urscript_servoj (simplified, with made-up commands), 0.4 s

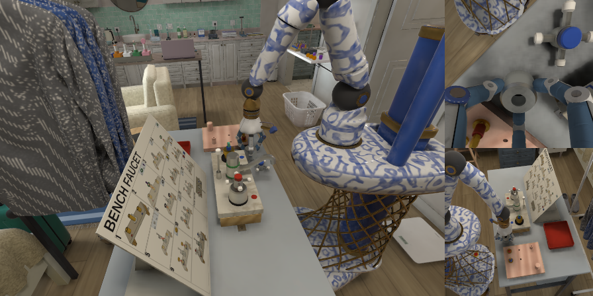R joints -20 23 -24 133 20 27 -48, 386 -8 33, 0 0 -100, 88 47 0, 44, tips 0 -30 146, 25 15 146, -26 15 146. Torso joints 519. Base. Camera 446 729 536, 6 -83 -56, -100 -4 -4
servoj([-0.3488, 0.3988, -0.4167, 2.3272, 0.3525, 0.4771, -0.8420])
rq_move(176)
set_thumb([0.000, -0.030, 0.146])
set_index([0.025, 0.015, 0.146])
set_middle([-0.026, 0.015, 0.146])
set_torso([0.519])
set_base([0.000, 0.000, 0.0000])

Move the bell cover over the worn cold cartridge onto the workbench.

servoj([-0.3496, 0.3991, -0.4159, 2.3278, 0.3520, 0.4765, -0.8415])
rq_move(171)
set_thumb([0.000, -0.032, 0.146])
set_index([0.027, 0.015, 0.146])
set_middle([-0.028, 0.016, 0.146])
set_base([0.000, 0.000, 0.0002])
